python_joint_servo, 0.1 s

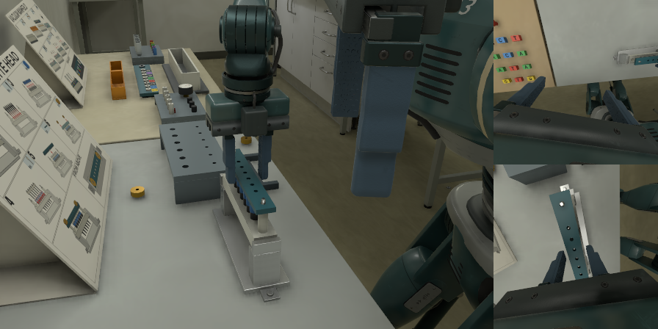R joints 109 9 -108 103 -74 72 -21, 369 28 135, 0 0 -100, -94 -34 0, 40. L joints 19 119 11 122 131 -100 33, 273 351 341, 0 0 -100, 0 -100 0, 110. Torso joints 409. Base. Camera 325 633 458, 7 -89 -46, -100 -7 0
right.servo_j([1.908, 0.156, -1.881, 1.805, -1.294, 1.259, -0.365])
right.gripper.move(0.040)
left.servo_j([0.338, 2.081, 0.187, 2.121, 2.281, -1.737, 0.574])
left.gripper.move(0.110)
torso.move(0.409)
base.move(0.000, 0.000, 0.000)

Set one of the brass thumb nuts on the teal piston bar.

right.servo_j([1.929, 0.195, -1.848, 1.774, -1.260, 1.312, -0.481])
left.servo_j([0.335, 2.083, 0.189, 2.121, 2.282, -1.736, 0.574])
